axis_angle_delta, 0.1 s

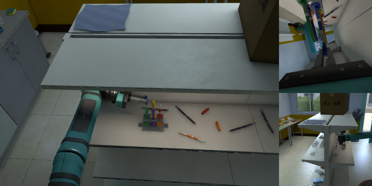R 570 71 190, 46 -87 -20, 88 47 0, 12. Base. Camera 69 -292 923, 53 41 -74, 58 -82 -4

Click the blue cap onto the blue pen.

position: 0.0 0.0 -2.4; rotation: 0.69 0.72 -0.08 0.1; gripper: 0.0
base: 0.0 0.0 0.0
